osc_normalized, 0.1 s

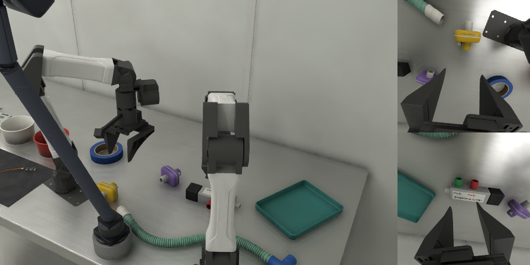R 299 -123 958, 18 3 -98, -56 82 -8, 53. L 181 172 980, -4 -3 -100, -11 99 -2, 75. Camera -454 -655 1672, 66 54 -52, 64 -77 1

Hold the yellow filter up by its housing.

[0.004, 0.002, 0.000, 0.002, -0.005, -0.003, -0.42, -0.110, -0.015, -0.047, 0.005, 0.004, 0.020, -1.00]
